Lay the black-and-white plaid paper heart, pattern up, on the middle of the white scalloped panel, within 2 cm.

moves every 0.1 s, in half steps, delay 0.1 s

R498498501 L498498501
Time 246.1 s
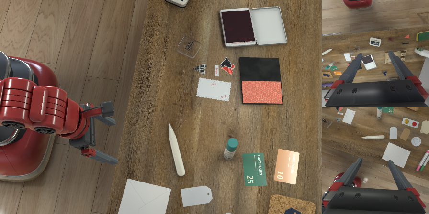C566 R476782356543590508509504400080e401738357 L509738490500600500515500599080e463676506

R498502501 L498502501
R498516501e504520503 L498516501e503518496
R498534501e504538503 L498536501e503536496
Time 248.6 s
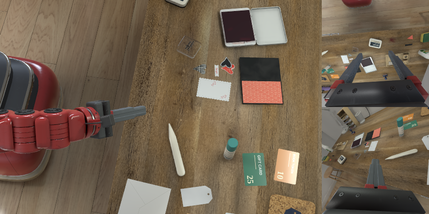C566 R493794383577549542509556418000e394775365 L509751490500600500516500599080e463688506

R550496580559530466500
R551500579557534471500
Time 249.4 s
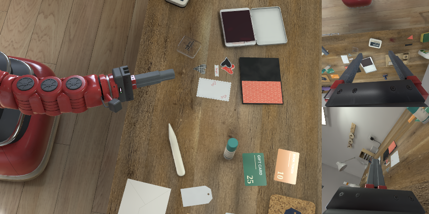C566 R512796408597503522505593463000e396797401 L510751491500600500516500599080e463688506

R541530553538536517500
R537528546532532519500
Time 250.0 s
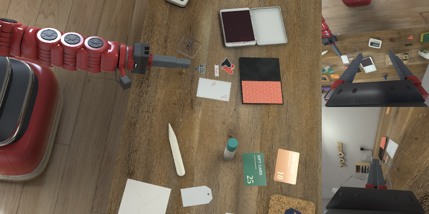C566 R522805419599515496484598493000e405789431 L510751491500600500515500599080e463688506

R522514520517512520500
R530488514516512514500
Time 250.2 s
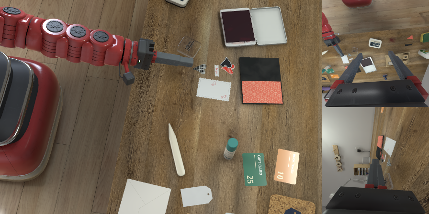C566 R524808421597522493478598498000e408783435 L510751491500600500516500599080e463688506

R529482512514510515500
R523494511514508518500e541460461
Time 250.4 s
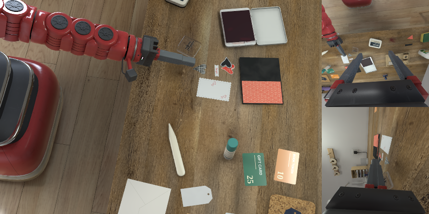C566 R526809423596527490473596504000e412777435 L510751491500600500516500599080e463688506

R513516512514508522500e536476461
R510532515514506524500e540488460
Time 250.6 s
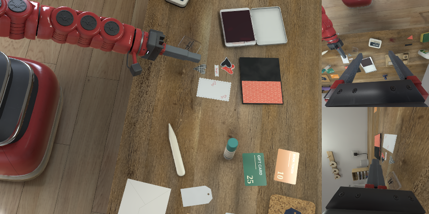C566 R528807424595530488471595508000e415772432 L510750491500600500515500599080e463688506

R513526520518506527500e551470450 L497496499
R507526514517508529500e561452440
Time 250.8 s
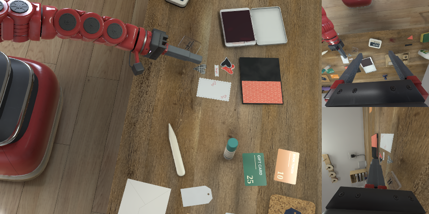C566 R529809424592536487466593512000e418772430 L509751491500600500515500599080e463688506

R501528506517510534500e567438441
R497526504517510534500e566436453 L497498499
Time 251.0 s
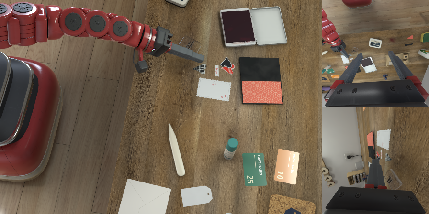C566 R531812426589543487459590517000e422769426 L510751490500600500516500599080e463688506

R499518498e550456470
R501510502507504514500e530476489
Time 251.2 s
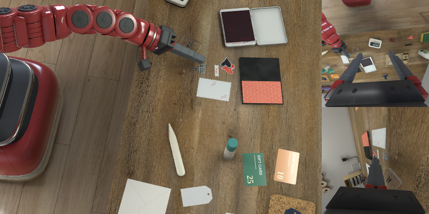C566 R531814426585552487452585523000e427765422 L509751491500600500516500599080e463688506

Re518492500
R498500501
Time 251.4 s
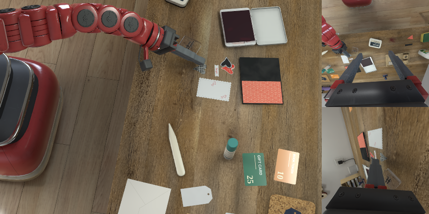C566 R531816426582556487448582526000e429762420 L510751490500600500515500599080e463688506

hold
hold
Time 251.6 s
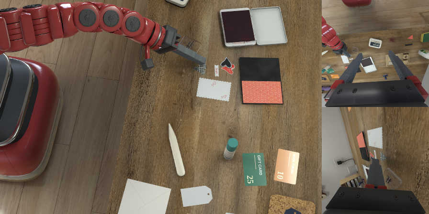C566 R532816427581557487447581526000e430762421 L510751490500600500516500599080e463688506

hold
R497498499
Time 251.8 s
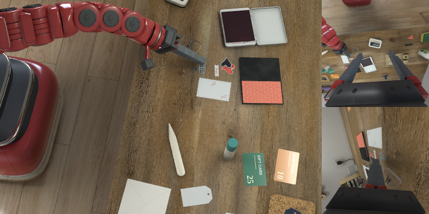C566 R531816427581557487447581526000e430762421 L510751491500600500515500599080e463688506

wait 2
R499504498
R503512496 L498496501
